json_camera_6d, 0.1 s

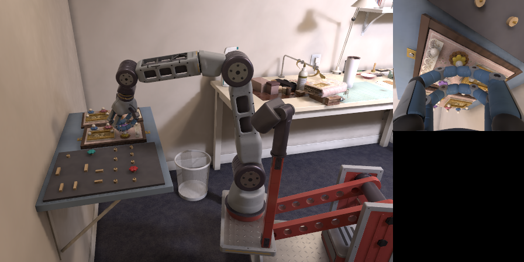R -300 -15 1189, -24 74 63, -72 30 -63, 0, tips 19 -7 131, 18 4 130, -18 6 131, -18 -6 130. Base. Camera 1382, 0 -90 -44
{"arm": {"position": [-0.300, -0.015, 1.189], "rotation": [0.649, 0.603, -0.463, -0.722, 0.297, -0.625], "gripper": 0.000, "thumb": [0.019, -0.007, 0.131], "index": [0.018, 0.004, 0.130], "middle": [-0.018, 0.006, 0.131], "ring": [-0.018, -0.006, 0.130]}, "base": [0.000, 0.000, 0.000]}

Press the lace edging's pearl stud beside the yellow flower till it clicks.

{"arm": {"position": [-0.280, -0.020, 1.193], "rotation": [0.649, 0.604, -0.463, -0.722, 0.297, -0.625], "gripper": 0.000, "thumb": [0.019, 0.000, 0.127], "index": [0.018, -0.006, 0.124], "middle": [-0.018, -0.005, 0.125], "ring": [-0.018, 0.004, 0.124]}, "base": [0.000, 0.000, 0.000]}
